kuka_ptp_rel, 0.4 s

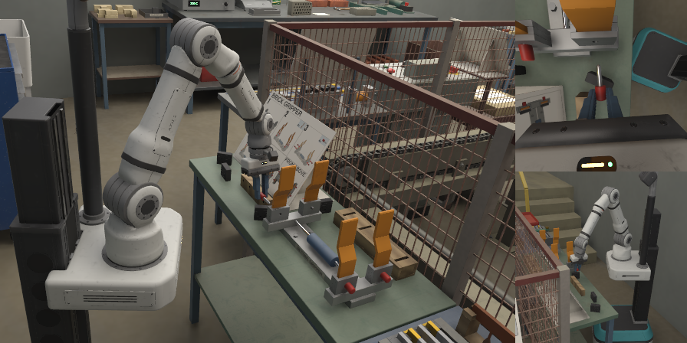R joints -43 22 120 -18 43 121, 406 261 902, 10 -19 -98, -90 -44 -1, 16. Torso joints 461. Base. Camera 236 -1028 1657, 10 88 -46, 99 -7 9

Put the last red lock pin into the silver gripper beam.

PTP_REL {A1 2.37, A2 0.08, A3 0.66, A4 -0.91, A5 -0.80, A6 0.44}
GRIP(0.4)
